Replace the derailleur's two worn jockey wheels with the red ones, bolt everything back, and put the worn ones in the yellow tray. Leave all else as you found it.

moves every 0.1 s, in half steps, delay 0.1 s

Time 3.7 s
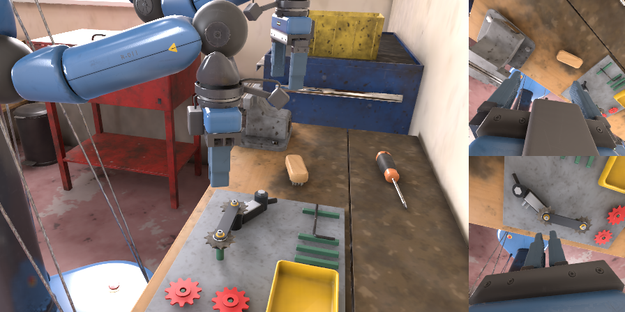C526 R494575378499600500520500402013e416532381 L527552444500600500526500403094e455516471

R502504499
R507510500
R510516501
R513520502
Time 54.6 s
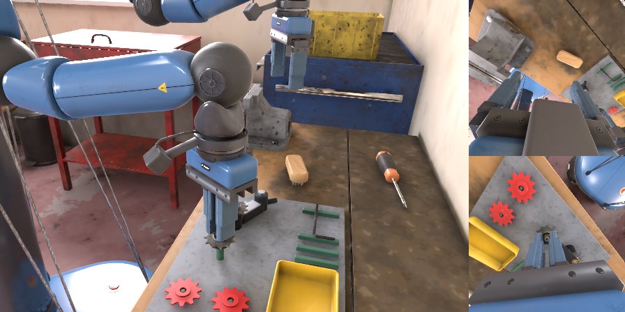C526 R496585358500600500441500581013e418532377 L527552444500600500526500403094e455516471

R500500500500618500500
R500500500500618500500
R500498500500620500500
R500498500500620500500
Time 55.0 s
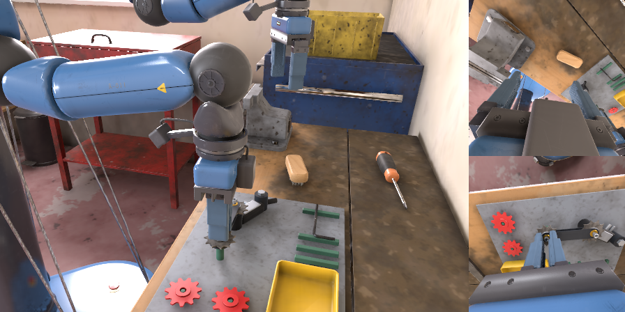C526 R496585358500600500527500596013e418532377 L527552444500600500526500403094e455516471

R500500500500618500500
R500500500500618500500
R500500500500618500500
R500500500500618500500
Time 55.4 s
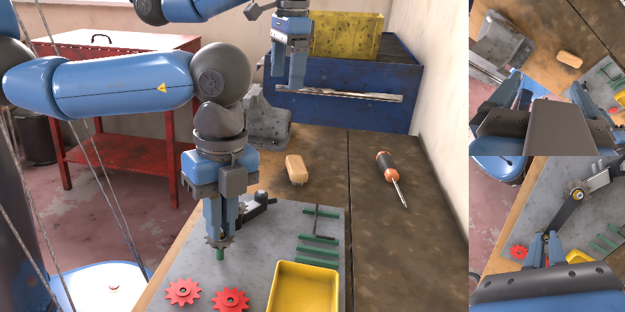C526 R496585358500600500592500539013e418532377 L527552444500600500526500403094e455516471

R500500500500618500500
R498500501500620500500
R498498501500618500500
R500498500500618500500
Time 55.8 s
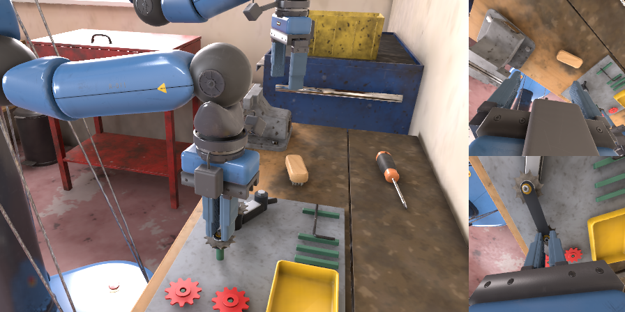C526 R496586358500600500588500452013e418532377 L527552444500600500526500403094e455516471

R500500500500618500500
R500500500500618500500
R500500500500610500487
R500500500500570500500
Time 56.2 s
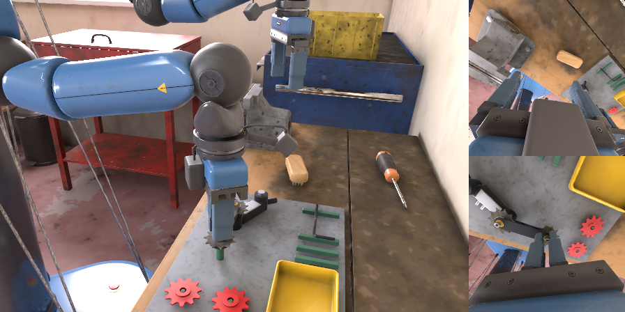C526 R496585358500600500519500402013e418532377 L527552444500600500526500403094e455516471

hold
R497498499500504500500
R498498501
hold
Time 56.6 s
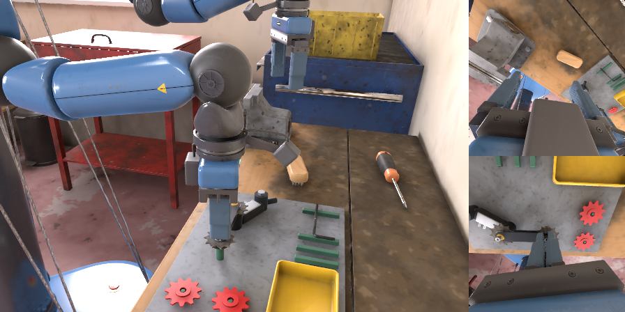C526 R496586358500600500498500400007e418532377 L527552444500600500526500403094e455516471

R498498501500490500500
R498498501500450500500
R498498501500406500500
R498498501500386500500
